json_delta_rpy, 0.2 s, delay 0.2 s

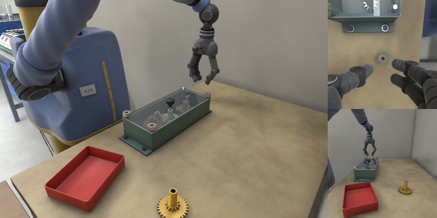R 500 315 922, -1 0 -100, -100 7 1, 32, tips 0 -28 177, 15 27 178, -15 26 178. Base. Camera 1000 -501 1283, -58 65 -48, 74 67 0

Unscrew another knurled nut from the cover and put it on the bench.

{"arm": {"position": {"x": 12.3, "y": -15.8, "z": 11.0}, "rotation": {"roll": 0.2, "pitch": 0.0, "yaw": -19.5}}}
